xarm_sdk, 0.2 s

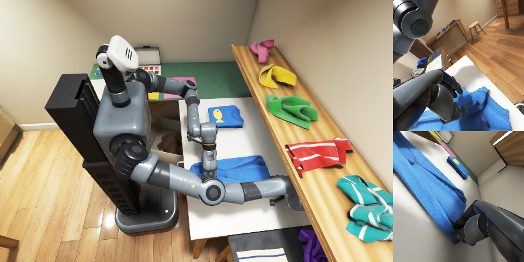R 710 -251 823, 14 8 -99, 8 99 9, 0, tips 15 41 123, 24 52 125, 6 53 125, -13 48 121. L 377 -148 875, 0 0 -100, -1 100 0, 29, tips 17 -24 123, 26 -69 125, 6 -70 124, -15 -69 121. Base. Camera 230 -573 1721, 13 63 -77, 99 -14 5
right.set_servo_cartesian([709.7, -250.7, 823.1, 174.9, 7.6, 175.0])
right.set_gripper_position(0)
right.move_thumb(15.3, 40.5, 123.5)
right.move_index(23.9, 51.5, 124.9)
right.move_middle(5.6, 53.3, 124.8)
right.move_ring(-12.6, 47.5, 120.8)
left.set_servo_cartesian([376.9, -148.4, 875.0, -179.8, -0.3, -179.5])
left.set_gripper_position(257)
left.move_thumb(16.9, -24.2, 123.3)
left.move_index(25.6, -69.4, 124.6)
left.move_middle(5.6, -69.9, 124.2)
left.move_ring(-14.6, -69.5, 120.8)
base.move(0.0, 0.0, 0.0)

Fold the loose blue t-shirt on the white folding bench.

right.set_servo_cartesian([709.5, -250.8, 823.1, 174.9, 7.6, 175.0])
right.move_thumb(22.2, 78.7, 102.4)
right.move_index(21.9, 28.5, 113.1)
right.move_middle(5.6, 40.9, 118.1)
right.move_ring(-12.8, 47.4, 120.8)
left.set_servo_cartesian([384.2, -160.7, 872.9, -183.3, -0.3, -180.5])
left.set_gripper_position(260)
left.move_thumb(17.0, -24.0, 123.3)
left.move_index(25.1, -69.9, 124.6)
left.move_middle(5.6, -70.0, 124.1)
left.move_ring(-14.2, -69.6, 120.7)
base.move(0.1, 0.0, 0.0)
